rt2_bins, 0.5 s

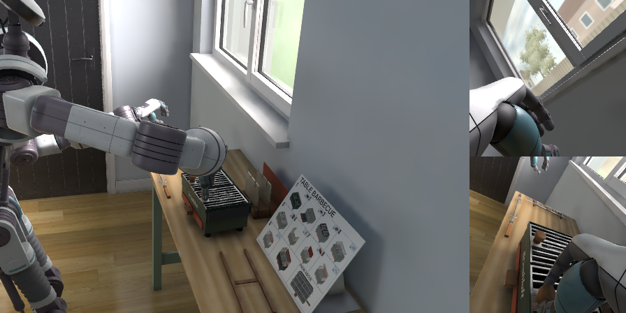R 615 -154 161, 0 1 -100, 42 91 1, 11, tips 19 36 153, 24 80 154, 9 55 87. L 649 550 184, 60 41 -69, -56 -40 -73, 24, tips 22 -36 153, 30 -80 155, 6 -81 155. Base. Camera 42 -1601 1053, 38 82 -43, 92 -39 7

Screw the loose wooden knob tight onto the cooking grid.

0 128 128 128 128 128 128 221 117 118 130 135 139 130 128 128 128 128 128 128 128 128 128 202 128 128 128 128 128 128 128 128 128 128 128 128
